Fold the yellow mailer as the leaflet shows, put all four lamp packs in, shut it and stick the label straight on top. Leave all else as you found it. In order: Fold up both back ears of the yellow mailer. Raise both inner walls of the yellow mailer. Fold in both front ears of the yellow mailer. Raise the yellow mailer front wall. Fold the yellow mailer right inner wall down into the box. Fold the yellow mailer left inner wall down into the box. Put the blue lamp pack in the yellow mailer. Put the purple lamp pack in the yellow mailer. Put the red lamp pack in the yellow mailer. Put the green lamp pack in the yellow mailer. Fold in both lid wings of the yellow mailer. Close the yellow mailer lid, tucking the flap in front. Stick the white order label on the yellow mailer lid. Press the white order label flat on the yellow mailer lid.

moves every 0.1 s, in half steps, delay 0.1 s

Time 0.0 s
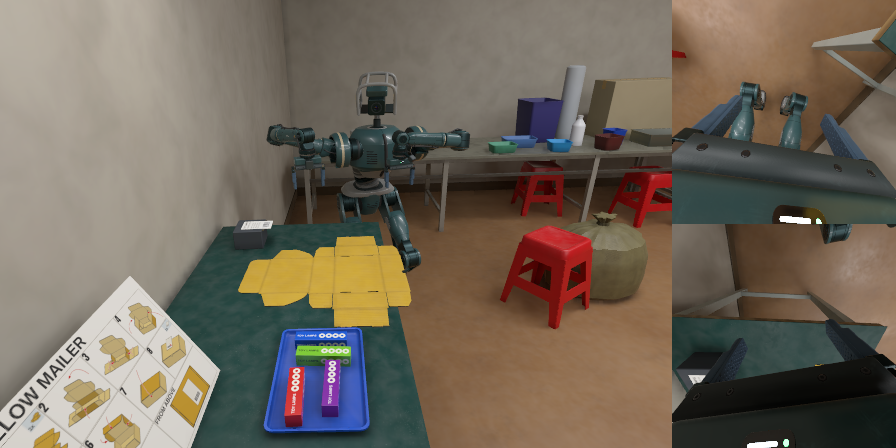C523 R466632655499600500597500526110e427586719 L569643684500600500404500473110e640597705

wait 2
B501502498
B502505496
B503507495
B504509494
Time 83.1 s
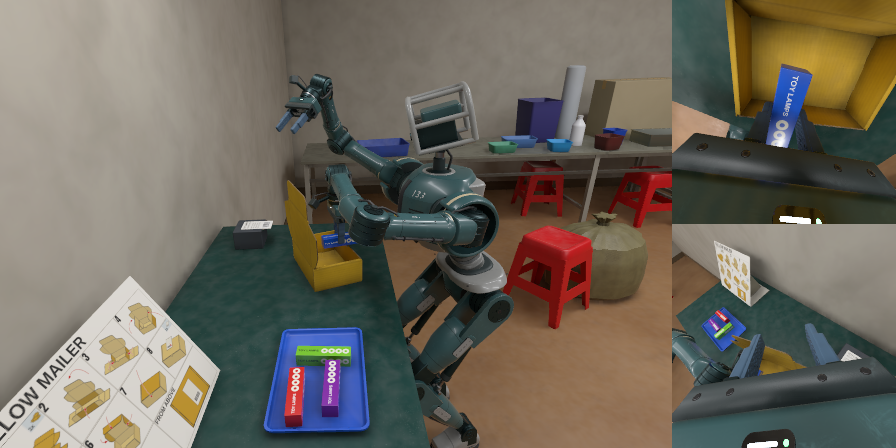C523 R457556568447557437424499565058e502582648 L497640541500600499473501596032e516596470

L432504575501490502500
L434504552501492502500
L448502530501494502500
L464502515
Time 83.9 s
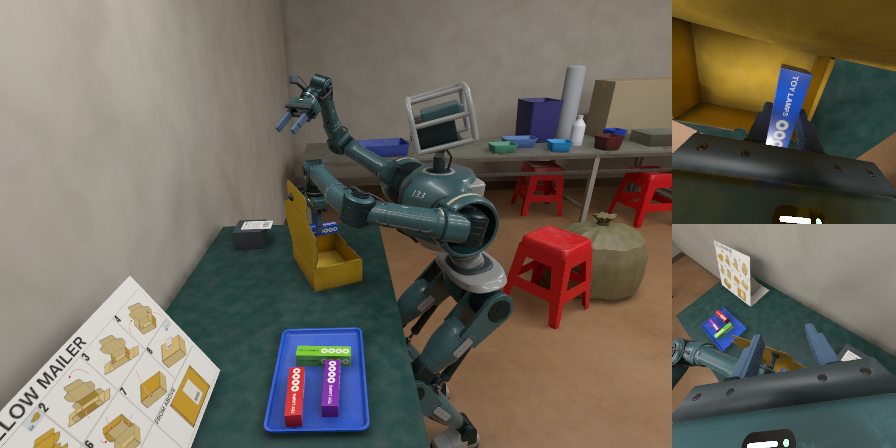C523 R457556568447557437424499565058e502582648 L479641561500600499465500594032e511596494

hold
hold
L492530498
L483562497
L484572498502498499500
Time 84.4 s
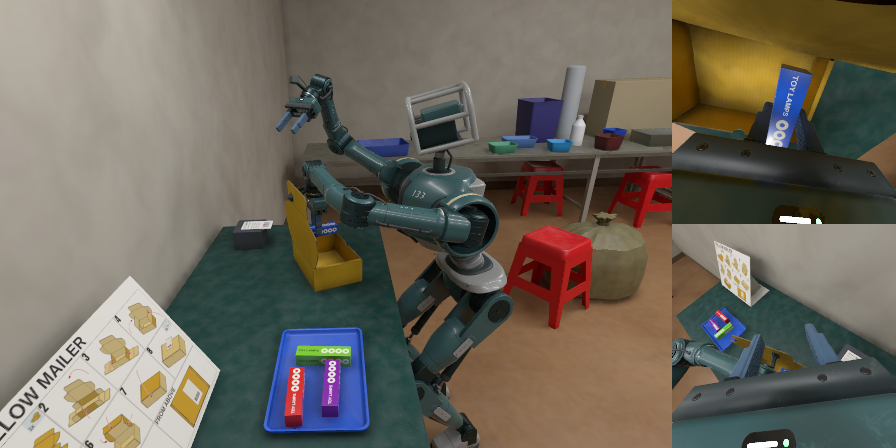C523 R457556568447557437424499565058e502582648 L478643560499600499465500594032e511598494

L490568500
L496560501
L500552500
L501538502
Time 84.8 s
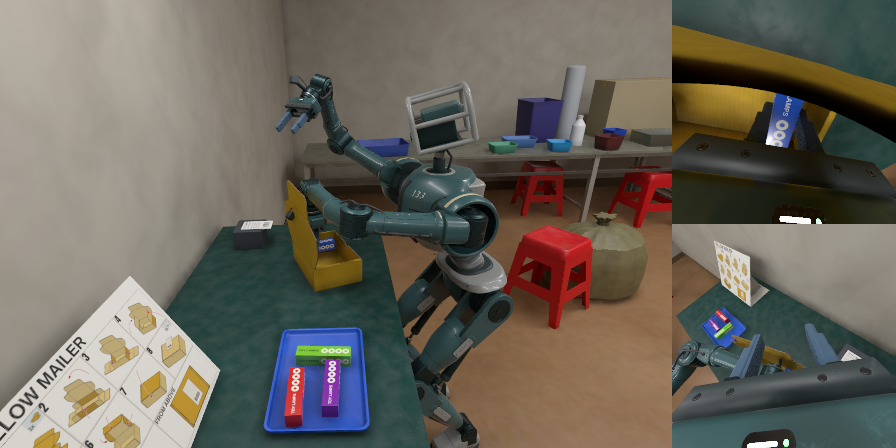C523 R457556568447557437424499565058e502582648 L476660560500600500464500593032e509607494

L500528500
L500516500
L500510500500500500508
L500506500
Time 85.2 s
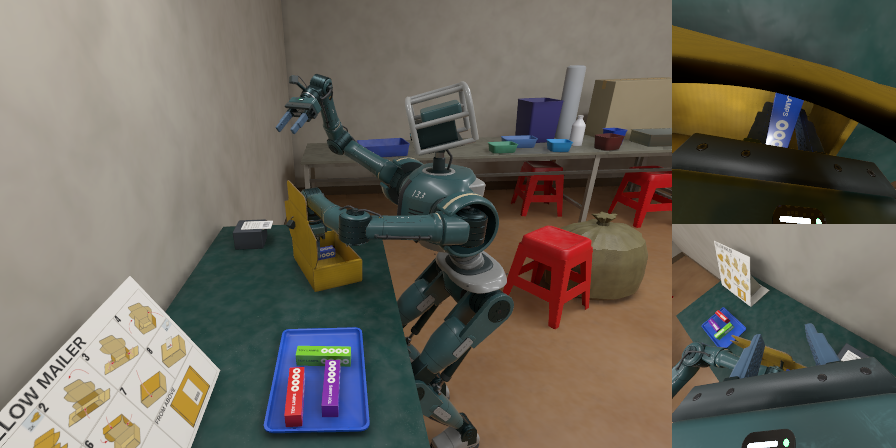C523 R457556568447557437424499565058e502582648 L476665560500600500464500593032e509609493

hold
hold
hold
hold
L501450497
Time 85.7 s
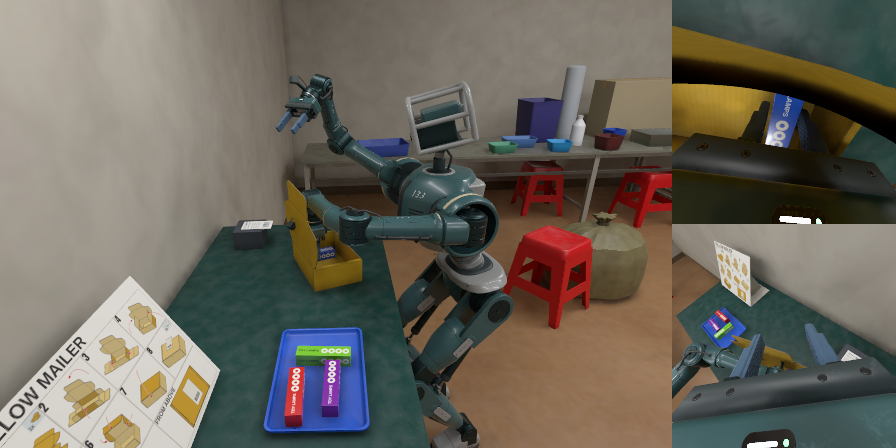C523 R457556568447557437424499565058e502582648 L476666560500600500464500593040e509609494

L501402494500500500507
L510396483500496500500
L521418464500490500500
L532440440500484500500
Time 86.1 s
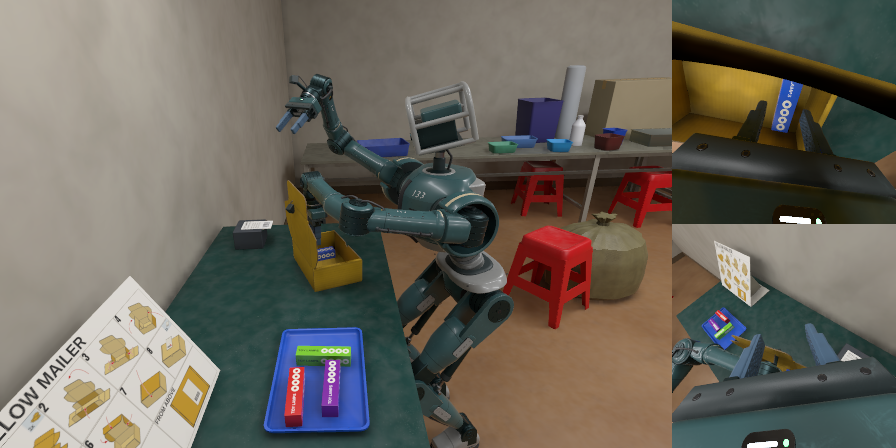C523 R457556568447557437424500565058e502582648 L477648557500600500462500593047e510601492

L541460422499478498500
L548476407499474498500
L552486398500472500500
L551488390500472500500
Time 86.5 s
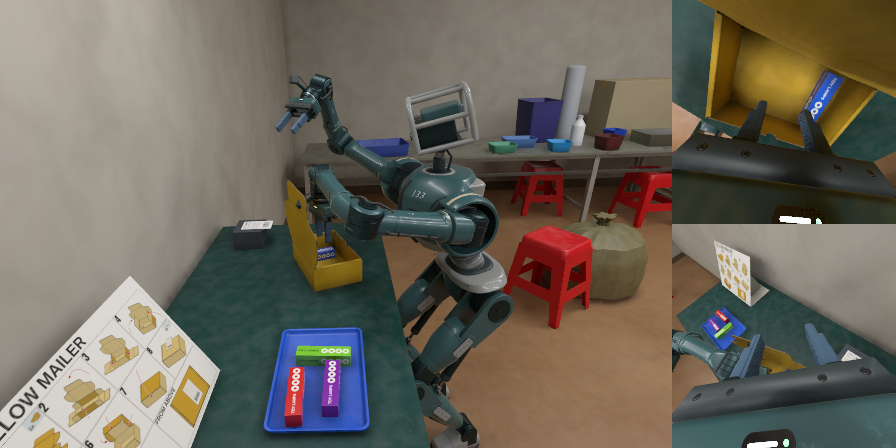C523 R457556568447557437424500565058e502582648 L488640537499600500445499583047e516596468

L549486390499472498500e555494395
L543484389501470497500e564494401
L538484388501472497500e570500407
L528490384499472498500e574506416
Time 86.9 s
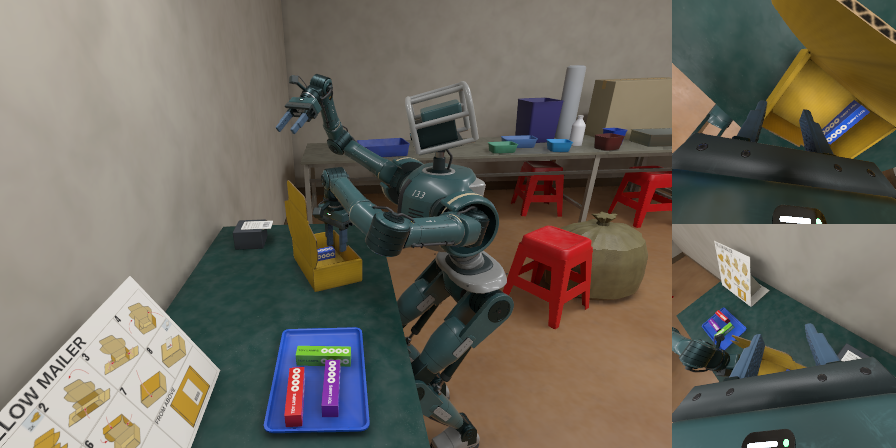C523 R457556568447557437424500565058e502582648 L497636516499600500430499571047e526595451

L521496384499474498500
L510504382499476498500
L500510382499478498500
L494514384500478500500
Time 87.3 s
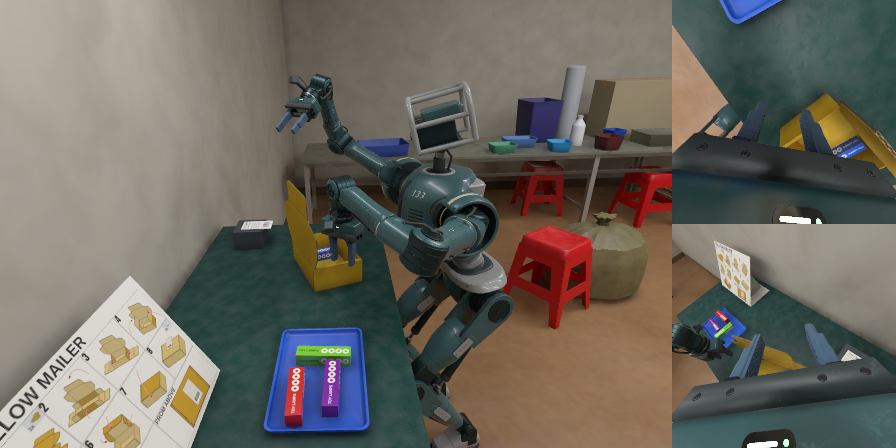C523 R457556568447557437424499565058e502582648 L501636487500600500417500555047e547599431

L490516381500478500500
L487518381498478501500e560512471
L484516380497478499500
L484514380498476501500
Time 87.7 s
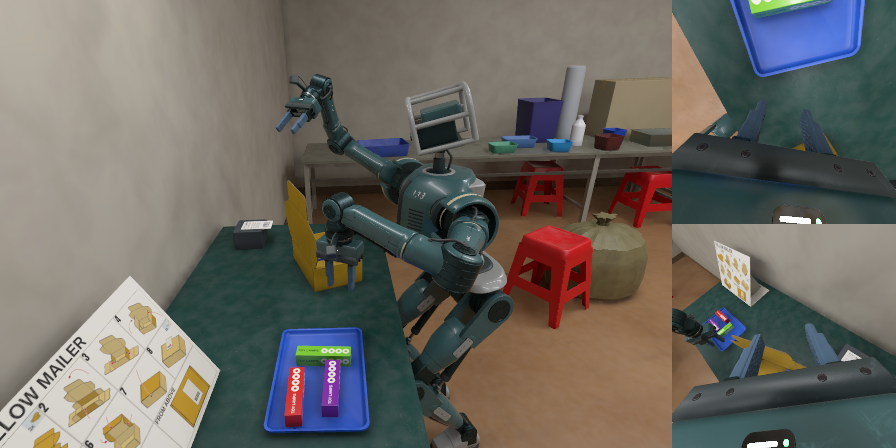C523 R457556568447557437424500565058e502582648 L498640461500600500408500540047e561603424

L484516380500474500500
L483516381500474500500
L482518384498476501500
L481520383498476501500
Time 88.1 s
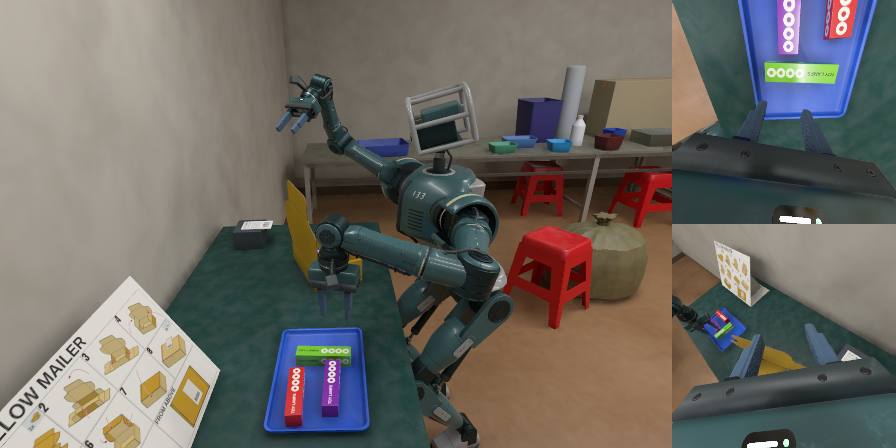C523 R457556568447557437424499565058e502582648 L495643438500600501403500524047e566606422

L480522388498478501500
L482522401497482499500
L484520419497484499500
L488514443498490501500e483494504
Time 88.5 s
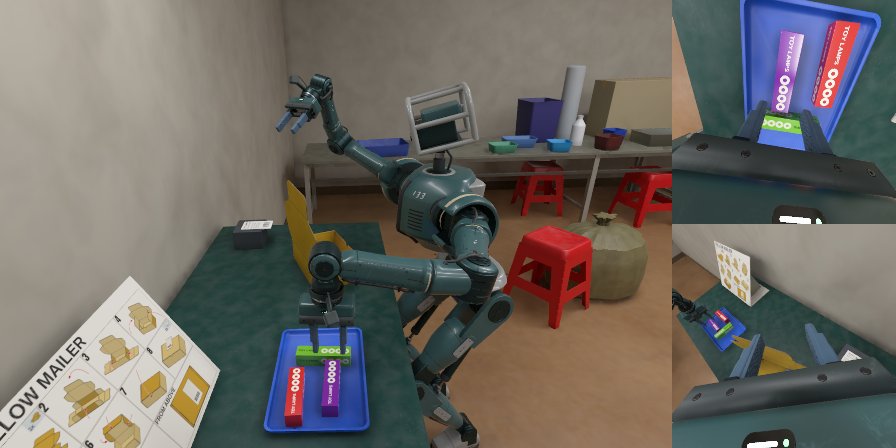C523 R457556568447557437424499565058e502582648 L492648414500600500400500509047e565608422

L492508467500494500500
L494502485
L497502495
hold
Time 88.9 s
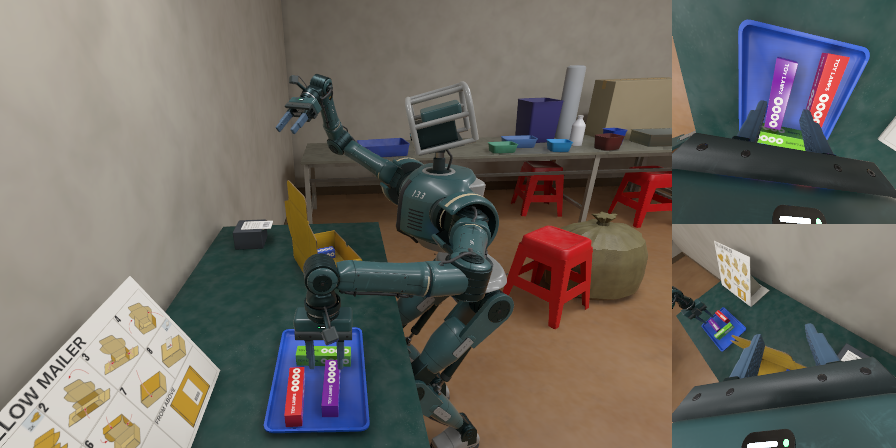C523 R457556568447557437424499565058e502582648 L491649408500600500400500504047e563607423

hold
L505524504
L511548505
L512556504500498500500
L507548503
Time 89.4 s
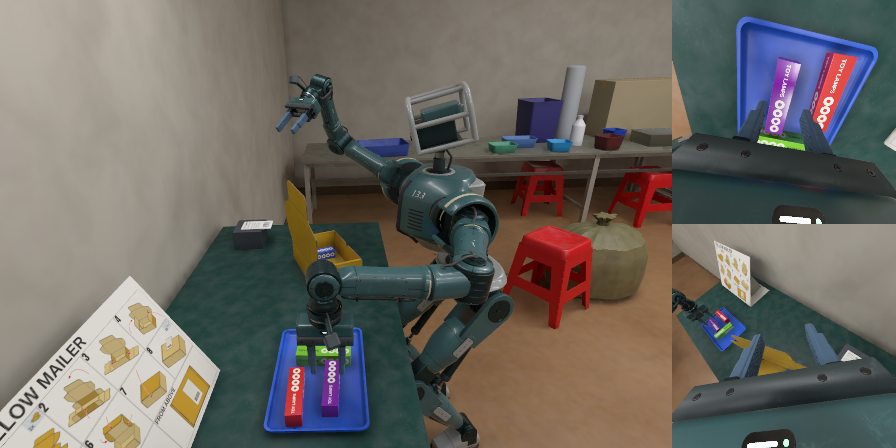C523 R457556568447557437424499565058e502582648 L492656408500600500400500504047e565610422

L503540501
L500530500
L498520501
L498514501
